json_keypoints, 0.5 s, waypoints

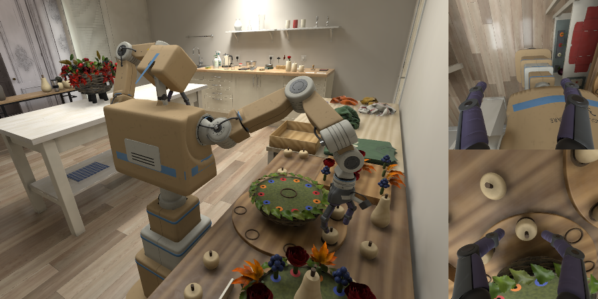R 26 -694 88, -1 -1 -100, -84 55 0, 64, tips 0 -41 146, 0 40 146. L 251 131 314, 0 0 -100, 0 -100 0, 126, tips 0 75 146, 0 -74 147. Base. Camera -679 -744 648, 76 50 -42, 53 -85 -4
{"right": {"points": [27.7, -692.3, 208.1, 61.4, -717.0, 87.9, -9.3, -671.0, 88.3], "thumb": [0.0, -40.9, 145.7], "index": [0.0, 40.0, 146.3]}, "left": {"points": [251.7, 130.5, 434.5, 251.4, 57.5, 314.5, 251.3, 203.6, 314.5], "thumb": [0.0, 74.6, 146.0], "index": [0.0, -74.0, 146.6]}, "base": [0.0, 0.0, 0.000]}

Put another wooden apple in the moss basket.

{"right": {"points": [56.3, -781.1, 197.8, 68.4, -827.0, 79.7, 12.5, -763.3, 79.7], "thumb": [0.0, -41.1, 145.7], "index": [0.0, 39.8, 146.3]}, "left": {"points": [251.7, 130.3, 434.5, 251.6, 57.2, 314.5, 251.5, 203.3, 314.4]}, "base": [0.1, 0.0, 0.000]}
